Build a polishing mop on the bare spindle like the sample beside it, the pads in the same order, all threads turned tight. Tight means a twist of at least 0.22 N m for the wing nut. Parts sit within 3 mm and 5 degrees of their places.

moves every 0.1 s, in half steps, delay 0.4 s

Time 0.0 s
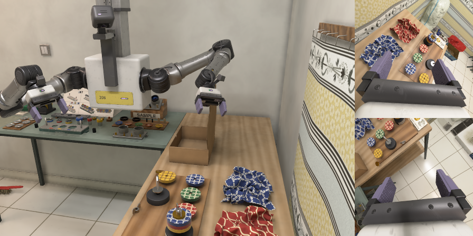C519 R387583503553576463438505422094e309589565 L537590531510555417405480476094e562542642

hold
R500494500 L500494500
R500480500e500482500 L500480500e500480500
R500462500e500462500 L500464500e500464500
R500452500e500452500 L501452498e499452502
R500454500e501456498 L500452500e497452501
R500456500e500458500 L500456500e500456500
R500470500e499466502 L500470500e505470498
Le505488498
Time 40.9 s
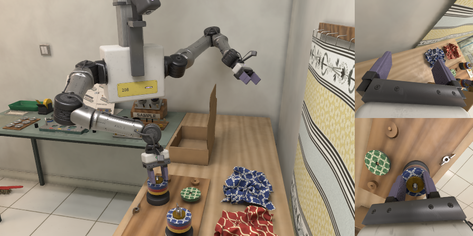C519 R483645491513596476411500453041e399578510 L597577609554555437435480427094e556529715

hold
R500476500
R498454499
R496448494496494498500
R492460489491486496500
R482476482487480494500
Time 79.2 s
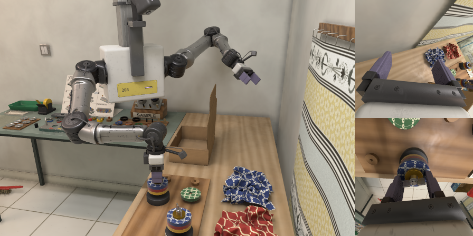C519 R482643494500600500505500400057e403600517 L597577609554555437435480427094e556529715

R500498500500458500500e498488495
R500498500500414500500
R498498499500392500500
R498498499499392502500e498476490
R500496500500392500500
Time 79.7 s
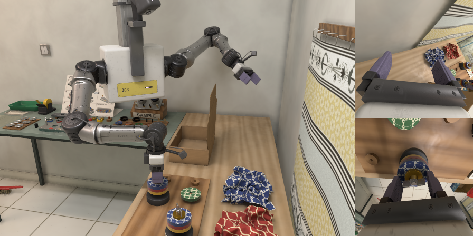C519 R482643494500600500508500400057e403600517 L597577609554555437435480427094e556529715

R500496500500392500500
R500498500502392501500
R499498502500392500500e499480493
R500498500500392500500
R498496499500392500500
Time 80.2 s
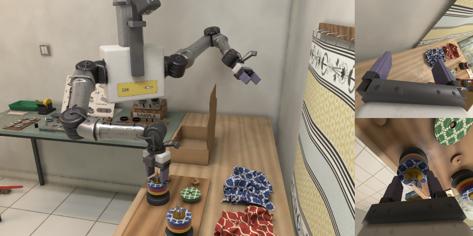C519 R482643494500600500586500449057e403594515 L597577609554555436435480427094e556529715

R500498500502392501500
R500498500500392500500e501480494
R502498501500392500500
R500496500500392500500
R500498500500394500500
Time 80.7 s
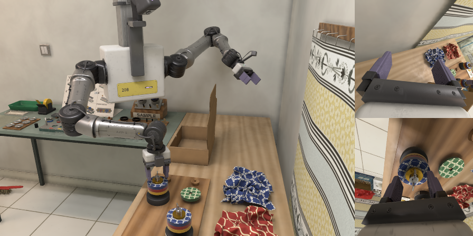C519 R481642494500600500590500544057e402590513 L597577609554555437435480427094e556529715

R500498500500392500500
R500498500499392502500e502482496
R500496500499392502500
R500496500500392500500
R500498500502394501500
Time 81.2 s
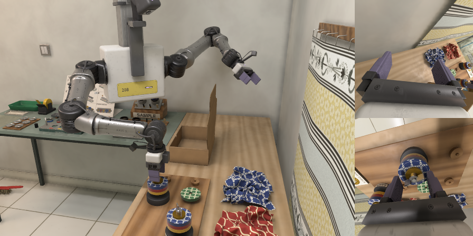C519 R481642494500600500514500599057e402586512 L597577609554555437435480427094e556529715

R500498500500392500500
R500498500500392500475e502484496
R500498500500392500500
R500496500500400500500
R500498500500436500500
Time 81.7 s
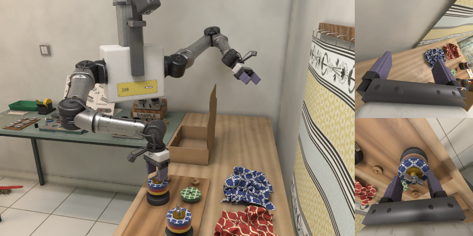C519 R481641494499600500425500567057e402583512 L597577609554555437435480427094e556529715

R500500500500476500500
R500500500500496500500
R500500500500500500468
hold
hold
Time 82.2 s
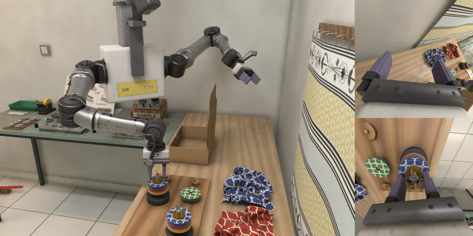C519 R481640494500600500400500497041e403580511 L597577609554555437435480427094e556529715

hold
hold
hold
hold
hold
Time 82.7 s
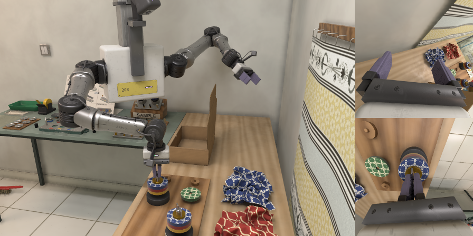C519 R481640494500600500400500495004e403580511 L597577609554555437435480427094e556529715

R500502500500520500500
R500508500500556500500
R500514500500584500500
R500516500500594500500
R500518500500596500500
R500518500500596500500
R500516500500594500500
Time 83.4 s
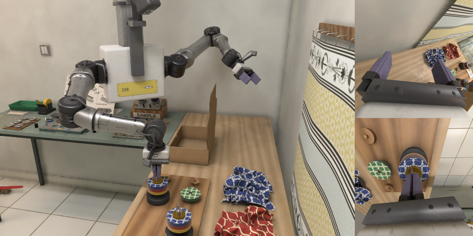C519 R481640494500600500401500512003e403581511 L597577609554555437435480427094e556529715

R500516500500594500500
R500516500500596500500
R500516500498596499500
R500516500498596499500
R500516500500596500500
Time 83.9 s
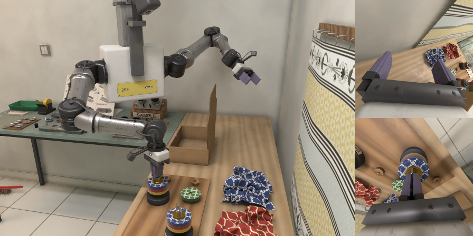C519 R481640494500600500444500583003e402585512 L596577609554555437435480427094e556529715

R500516500500594500500
R500516500500594500500
R500516500498594499500
R500516500498596499500
R500516500498596499500
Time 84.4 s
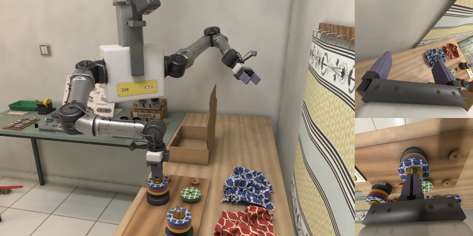C519 R481640494500600500526500597003e402589513 L597577609554555436435480427094e556529715

R500518500498596499500
R500516500498596499500
R500518500498594499500
R500516500498594499500
R500516500498594499500
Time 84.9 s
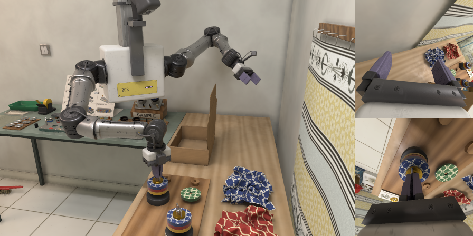C519 R481641494499600500590501544003e403593515 L597577609554555437435480427094e556529715

R500518500498586499500
R500518500497574501500
R500518500499556502500
R500516500499542502500
R500518500497536501500
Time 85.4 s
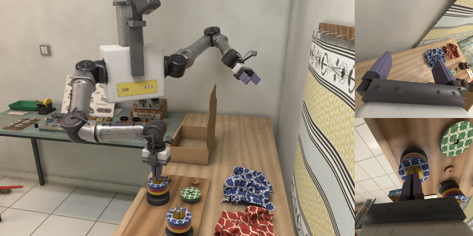C519 R482641494500600500595500470003e403599517 L597577609554555437435480427094e556529715

R500518500498534499500
R500516500499534502500
R500516500499534502500
R500518500500528500500
R500518500500520500500
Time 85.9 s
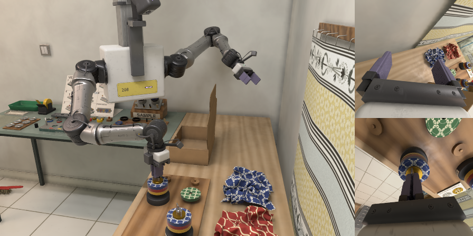C519 R482641494500600500564500423003e404602519 L596577609554555437435480427094e556529715

hold
hold
R500512500
R500508500499506502522
R500506500
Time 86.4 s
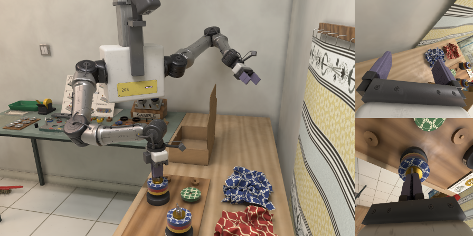C519 R482641494500600500545500411003e404604520 L597577609554555436435480427094e556529715

hold
hold
hold
hold
R500496500500500500540
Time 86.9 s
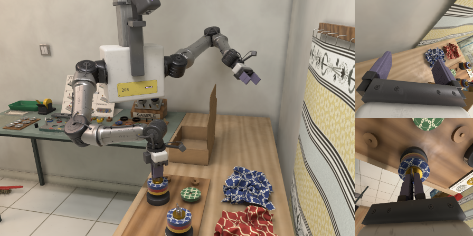C519 R481641494500600500543500410011e405604520 L597577609554555437435480427094e556529715

R500480500500500500540
R500460500500500500540
R496440503500500500540
R491428509500500500540e490470484
R481426526500500500533e472454475
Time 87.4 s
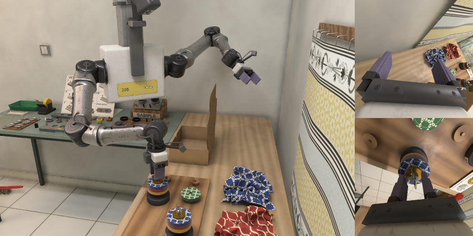C519 R482641494499600500542500409034e405605520 L597577609554555437435480427094e556529715

R469432540500500500500e454440471
R461444548e446436474
R461454548e451450482
R469466540e463462489
R479478530e473468491
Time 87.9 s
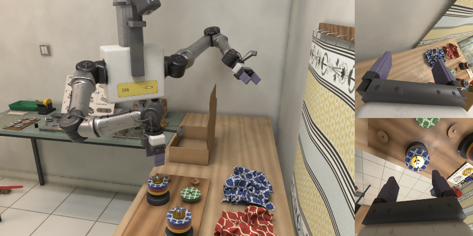C519 R479624498500600499542499409082e402597516 L597577609554555436434480427094e555529715

R488490514e483478494
hold
hold
R502500501
hold
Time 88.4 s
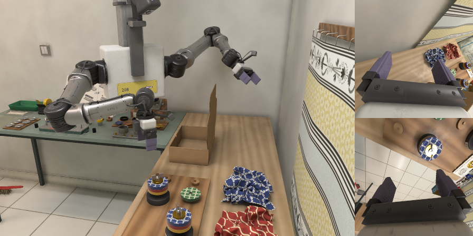C519 R471614508500600499542499409094e391585511 L597577609554555436435480427094e556529715

hold
hold
hold
hold
hold
hold
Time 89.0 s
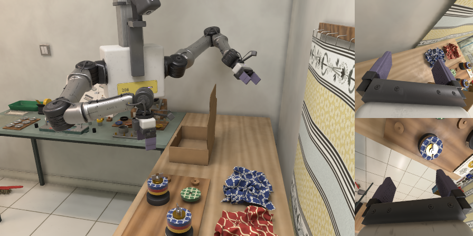C519 R471614508500600499542500409094e391584511 L597577609554555437435480427094e555529715

hold
hold
hold
hold
hold
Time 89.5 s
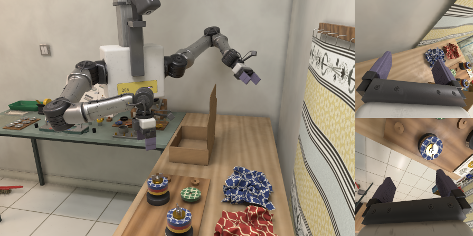C519 R471614508500600499542500409094e391584511 L597577609554555437435480427094e555529715

done
